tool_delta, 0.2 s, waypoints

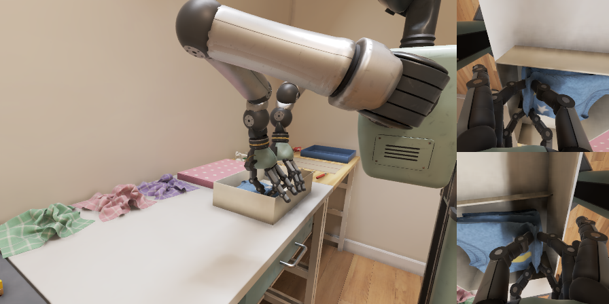R 187 273 836, 2 98 -19, 82 -12 -55, 2, tips 0 -6 144, 23 78 146, 0 13 145, -23 78 145. L 129 272 757, 20 98 7, -81 12 58, 2, tips 0 5 144, 23 -83 144, 0 -16 146, -23 -88 141. Base. Camera 352, 1 19 98, 100 -5 0

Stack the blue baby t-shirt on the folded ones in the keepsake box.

R500500500500500500498t500502497i500513493m500490496r500513493 L500500500500500500498t500499497i500486490m500512496r500494495 B500500500
